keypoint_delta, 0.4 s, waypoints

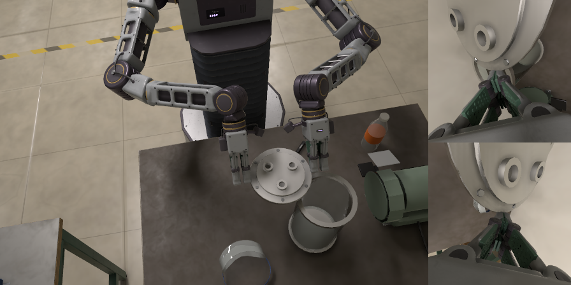R -4 953 447, 9 72 -68, 11 -69 -72, 0. L 220 957 480, 11 74 -66, -11 67 73, 0. Camera 1294, -8 86 51, 100 9 0

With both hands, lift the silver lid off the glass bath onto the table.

R463496532511502504512496498 L438497529486500497486500497
